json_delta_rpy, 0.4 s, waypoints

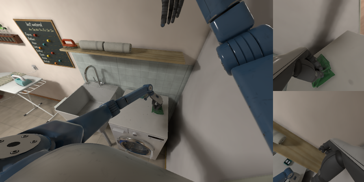R 828 102 816, 0 0 -100, 100 0 0, 136, tips 21 -16 175, 30 148 177, 6 149 178, -18 150 173, -40 147 146. L 822 47 36, 0 3 -100, -7 100 3, 0, tips 22 -55 178, 30 -76 179, 5 -71 179, -18 -70 173, -40 -73 155. Camera 141 30 869, 70 26 -67, 34 -94 0

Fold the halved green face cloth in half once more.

{"right": {"position": {"x": 0.1, "y": 0.0, "z": 0.0}, "rotation": {"roll": 0.1, "pitch": -0.1, "yaw": 0.0}}, "left": {"position": {"x": -0.4, "y": -4.1, "z": 15.0}, "rotation": {"roll": -2.6, "pitch": -0.3, "yaw": 0.0}, "thumb": {"thumb_x": 3.5, "thumb_y": -39.4, "thumb_z": -16.7}, "index": {"index_x": -2.3, "index_y": 22.3, "index_z": -9.1}, "middle": {"middle_x": 1.1, "middle_y": 10.9, "middle_z": -5.4}, "ring": {"ring_x": 0.0, "ring_y": -0.7, "ring_z": 0.0}, "little": {"little_x": 0.1, "little_y": -0.3, "little_z": 0.0}}}
